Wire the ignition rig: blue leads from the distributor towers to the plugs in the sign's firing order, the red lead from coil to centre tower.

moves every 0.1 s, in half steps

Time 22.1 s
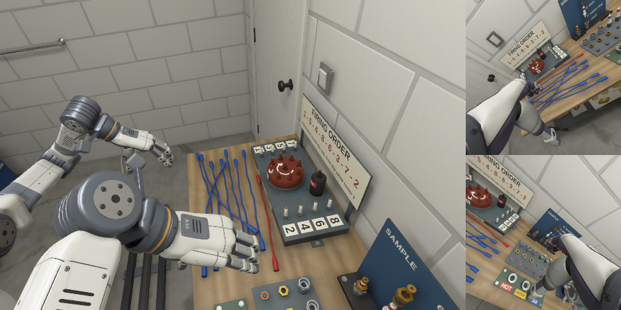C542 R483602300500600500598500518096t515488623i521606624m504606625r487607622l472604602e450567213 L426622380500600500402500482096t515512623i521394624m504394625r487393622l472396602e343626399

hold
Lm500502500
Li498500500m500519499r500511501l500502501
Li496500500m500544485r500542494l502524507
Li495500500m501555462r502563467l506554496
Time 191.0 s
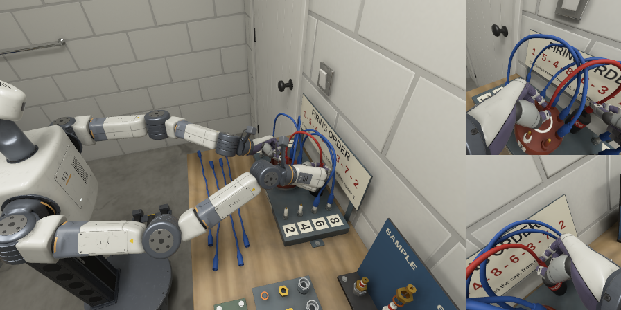C542 R557647392551545573582500442001t515535624i516558626m506544565r490541558l478540552e440644336 L531654413572561468457503410000t515464624i516443626m507455562r490457556l478458551e415631449

R503522501 L504504500
R503536501499504505500t505537481i508462478m500501498r500501499l500501499
R504548500498508508500 L507506500
R505554501498514508500 L509508499t508466483i507533482
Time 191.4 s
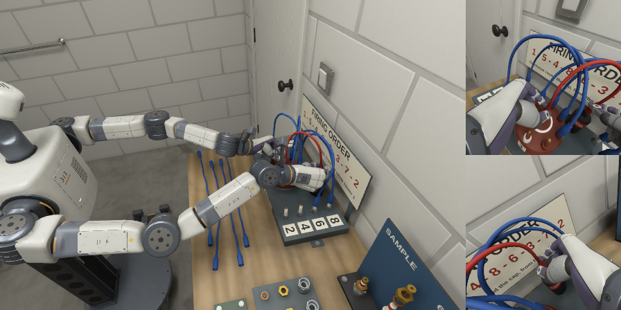C542 R557649392553546572580501440002t516536624i516558626m506545563r490542556l478541551e439644337 L531654413572561468457503410000t515464624i516443626m507455562r490457556l478458551e415631448

R505556501497518507500r500502499l500501500 L510508501t507471487i506528486
R504556502495520508500 Lt507468484i506531483
R505556501495520508500 L512508500499500503500t506475489i505525488r500499499
R505550501497516507500 L509508499
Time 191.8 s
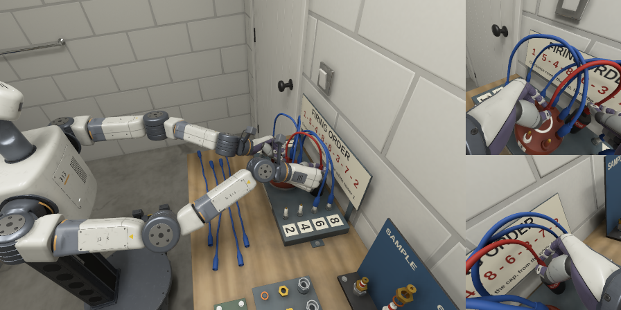C542 R557649393561546564573500431001t517536624i517559626m506545563r490543556l478542551e439644340 L531654413572561468457503410001t516464624i516443626m507455562r490457556l478458551e415631447

R507540500499508505500e499504503 L507506500t507471487i506529486
R507524500500504504500 L504504500500500500500t507473488i506527487
R504512500501502502500 L504502500t506481493i504520492
R504510500 Lt505483494i503518493
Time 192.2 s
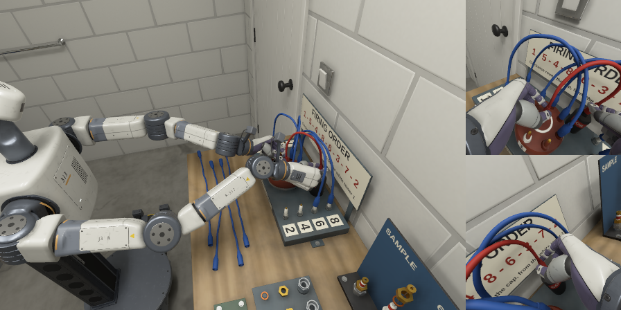C542 R557649393563545563571500429001t516537623i517559626m506545563r490544556l478542551e439645340 L531654413572561468457503410001t516465624i517442626m507455562r490456555l478458551e415632448

Lt505478491i503522490
L503500501t504474489i502526487
Lt506471487i505529486
Lt507468485i506532483r500501500
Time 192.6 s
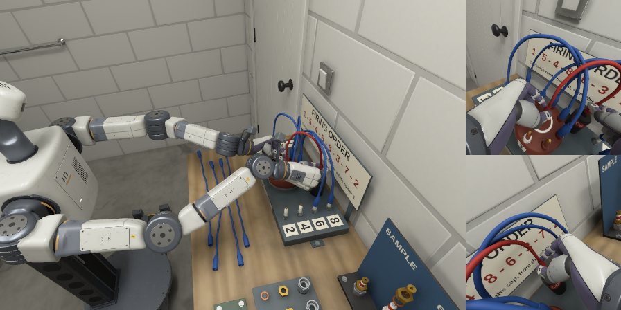C542 R557649393563545563571500429001t515536623i516559626m506545563r490544556l478542551e439645340 L531654413572561467457503410001t516465624i516443626m507455562r490456555l478458551e415631448

Lt507470486i506530485
Lt506473488i505526487
Lt506469486i506530485
Li506530484
Lt506477491i504523490r500499499
Rt504531485i506466482 Lt504485495i502515494
R504508500t502514495i502485494 Lt502494498i501507498
R504502500500500500500t500499500i500501500 L502502499t500501500i500499500r500501500
R504500500t500497500i500503500 Lt500502500i500498500
R502500499t500496500i499504500 Lt500504500i500496500
Rt500492500i499508499m500498503r500498504l501498502 Lt500508500i500492499m500501504r500502503l500501503
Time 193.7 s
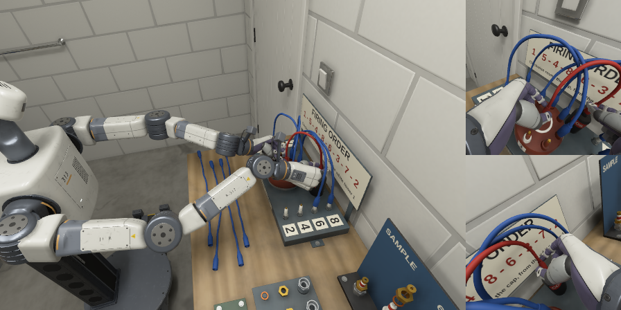C542 R557649393563545563571500429006t515533624i516562626m506545563r490544556l478542551e439644340 L531654413572561467457503410005t516467624i516439626m507455562r490457555l478458551e415631449

R499498498i499506499m500499504r500499503l500499503 L498500501t499508500i499492499r500502506
R481496488498500501500t500496501i499503500m500499508r500498507l501498506 L478494511t499504500i499496500m500501508r500501505l501502506
R455496476496498500500m500500505r500499504l500499504 L453486526504502502500m499500506r500500503l501501504
R431498467483494506500i500499500r500500504 L435482539513506511500r500500502l500500503e483482588
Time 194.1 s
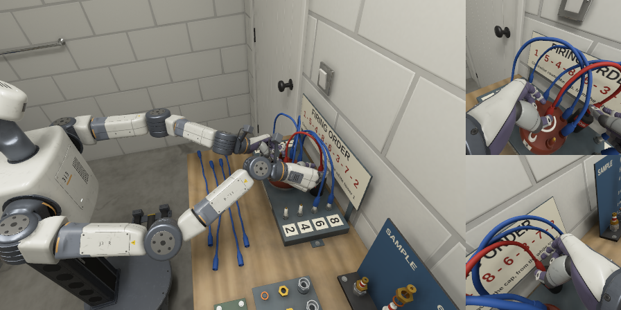C542 R553648390563547562571499429015t515526625i515568626m507544570r490541562l478540556e439649334 L527653415572562468457503410015t515474624i515432626m507456570r490459561l479460556e413632455

R419498470465488512500m500500502r500500502l500500502 L427484542526514519500t500499500m500500502r500500502l500500502
R416500469455482515500r500500502e495506426 L426494544534518526500m500500502r500500502
R418502468454480516500m500500502e496492428 L428504548535518528500m500500502r500500502l500500502
R421504461452482517500m500500502r500500502l501500501 L433510547536518529500m500500502r500500502
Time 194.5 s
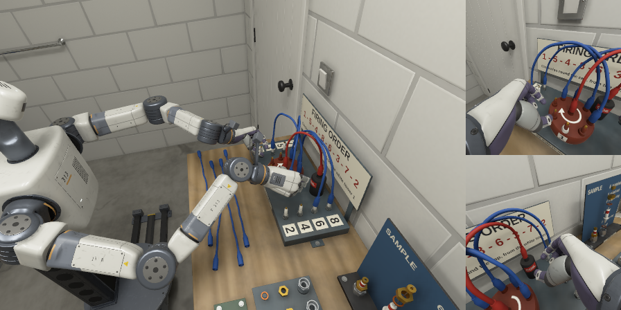C542 R536649383552567552578488438014t515527625i515567625m507543571r490541564l478540558e437652319 L511652425558578476447514417014t515473624i515433626m506456572r490459564l478460558e409626471

R424504459451482516500m500500502r500499501 L435514546536520529500m500500502r500500502l501500501
R429506459451480516500m500500502r500499501l500500501 L439518546536520529500
R431506460452482517500 L442520547535518528500
R434512460452482517500 L446522546535518528500
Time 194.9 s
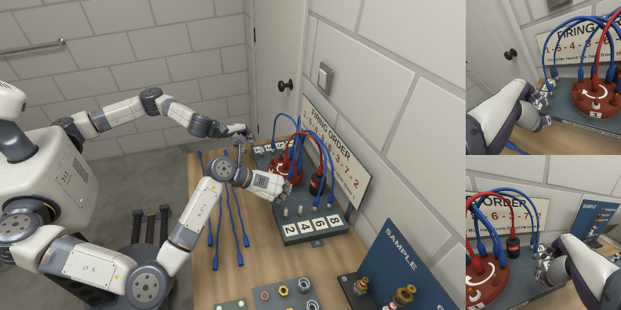C542 R521651374539587531586478454014t515527625i515567625m507543574r490540566l478540559e436649308 L498656435538592491433521429014t515473624i515433626m506456574r490459565l479460559e404622481

R438516463452482517500e496476463 L450520544535518528500e481476530
R443520467452482517500 L453520542535518528500e482474525
R446522469452482517500 L455520541535518528500e483476522
R450528474454482516500 L458522539535518528500
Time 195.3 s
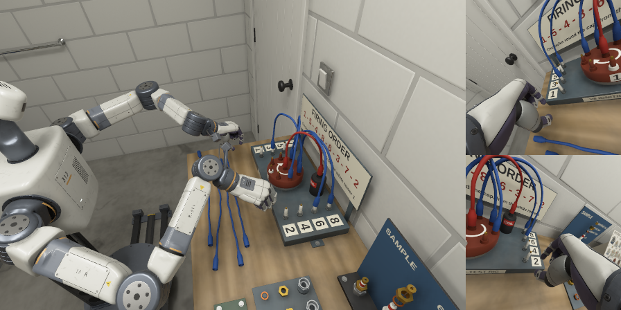C542 R508655365526596504593476474014t515527625i515567625m507543574r490540566l478540559e435645301 L486661444520597512420523445014t515473624i515433626m506456574r490459565l479460559e400618487

R453532477454484516500 L464522538534516526500
R458536481454484516500 L469524533533516527500
R460540484452482517500 L472526531535518528500
R463542489454482516500 L477528528535518528500
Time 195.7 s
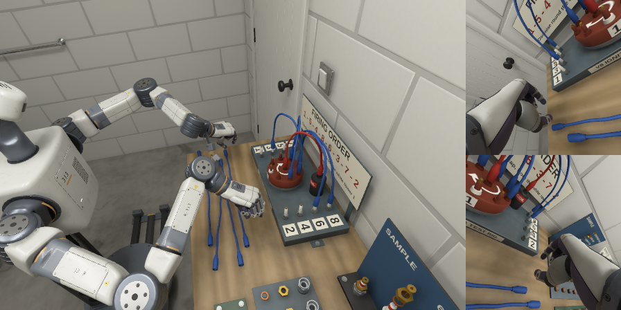C542 R499663360517595474598480493014t515527625i515567625m507543574r490540566l478540559e435644300 L479665453504594534410518461014t515473624i515433626m506456574r490459565l479460559e398616488

R468544494454484516500 L478530522535518528500
R475546497454484516500 L483536518535518528500e510494485
R480546498454484516500 L487540513534518526500e516496476
R485542498459486513500 L492536510531516524500
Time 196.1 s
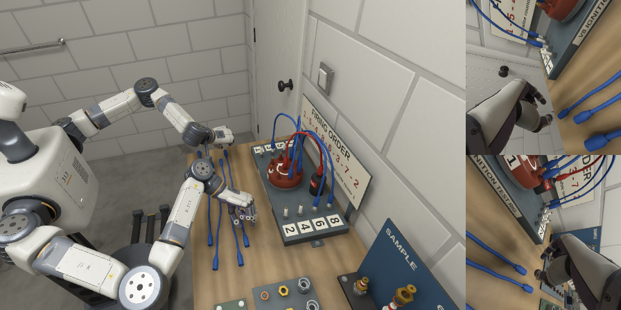C542 R493671357512583446599492510014t515527625i515567625m507543574r490540566l478540559e436643303 L475672457492582556403507476014t515473624i515433626m506456574r490459565l479460559e400615485

R489536502467488511500 L496530505526512519500
R494528501479492508500 L497526502516508511500
R497522502489496504500 L498522501508504505500
R497514499 L500514500
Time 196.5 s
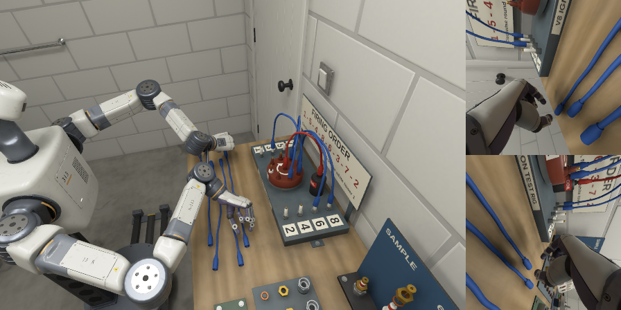C542 R491677357511573433599500517014t515527625i515567625m507543574r490540566l478540559e437644306 L474677459489573567401500483014t515473624i515433626m506456574r490459565l479460559e403616482

hold
L500500500500500500500
hold
hold
R504520502e500502500 L503520501500502500500
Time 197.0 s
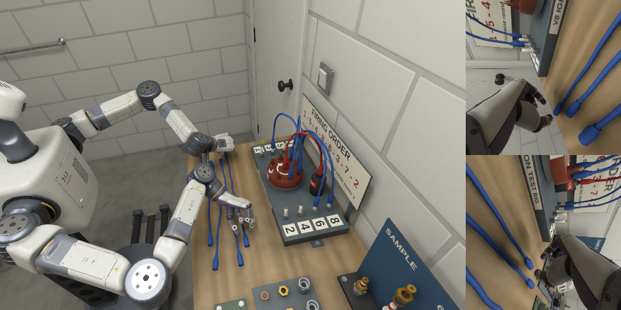C542 R491678357511573433599500517014t515527625i515567625m507543574r490540566l478540559e437645306 L474678459489573567401500483014t515473624i515433626m506456574r490459565l479460559e403617482

R504540502500498500500 L504538502
R504544502 L503542501500502500500
R501534502 L503530501500502500500
R500520500 L506514499500506500500
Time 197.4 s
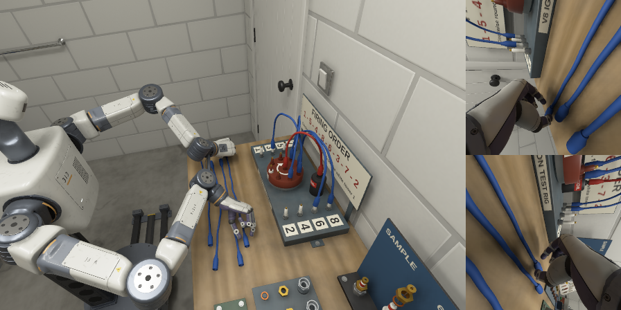C542 R492685357512573433598500518014t515527625i515567625m507543574r490540566l478540559e436647307 L474685459489573567401500484014t515473624i515433626m506456574r490459565l479460559e403621482

R500514500 L509506499500508500500
L507506500
L504510502
R500500500 L501508502
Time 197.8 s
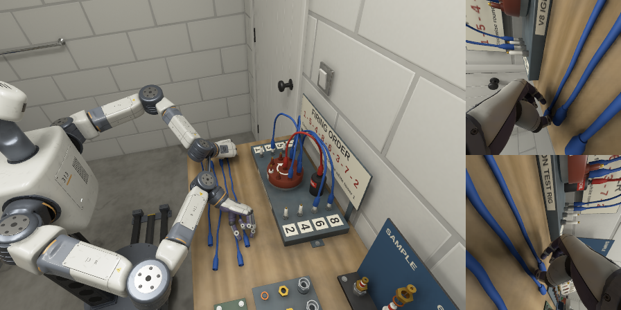C542 R492687357512573433598500517014t514527625i515567625m507543574r490540566l478540559e436648307 L476686459492573568401500488014t515473624i515433626m506456574r490459565l479460559e403622482

hold
Rt501500499
Rt501506499i500495500 L500500500t500495500i500506500
hold
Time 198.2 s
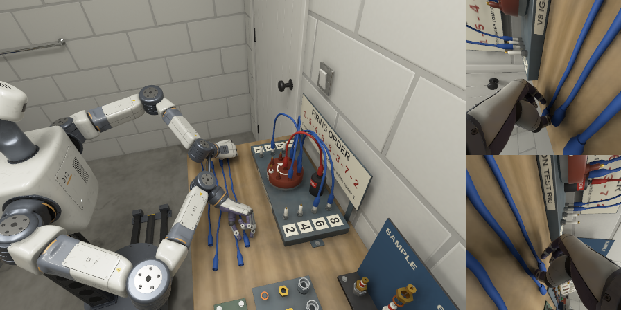C542 R492687357512573433598500518012t515528624i515566625m507543574r490540566l478540559e436648307 L476687459492573568401500488012t515472624i515434626m506456574r490459565l479460559e403622482

Rt500504500i500495500 Lt500495500i501507500
Rt500503500i501495500 Lt500495500i501507500
Ri501495500 Lt500496500i501507500
Rt500503500i501495500 Lt500496499i501507498
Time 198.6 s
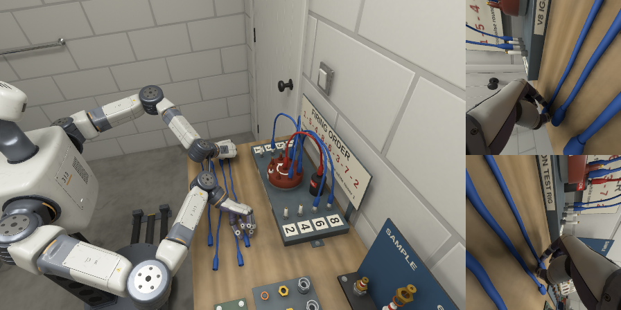C542 R492687357512573433598500518005t515532624i516561626m507543574r490540566l478540559e436648307 L476687459492573568401500488005t515468625i516441627m506456574r490459565l479460559e403622482

Rt500504499i500494498 Lt502484494i503517492m500500498r500500498l500500498
Rt502515495i503483493m500500498r500500498l501500498 Lt502477491i504522489m500500497r500500497
Rt503525490i505475488m500500497r500500497 Lt501485495i502513495m500500497l500500497
Rt502518493i503483493m500500497l501501497 Lm500500497r500500497
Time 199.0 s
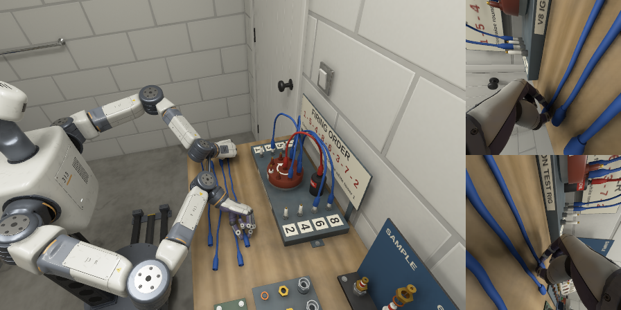C542 R492687357512573433598500518002t515534624i516558625m507544572r490540564l479540558e436648307 L476687459492573568401500488002t515467624i517443625m506456571r490459563l479460557e403622482

Rt501512496i502489496m500500497r500500497 Lt502484494i501516494m500500497r500500497l501499498
Rm500500497r500500497l500500498 Lt502487496i502514495m500500497l501499498
Rm500500497l500500498 Lm500500497r500500497l500499498
Rm500500497r500500497l500500498 Lm500500497l500500498
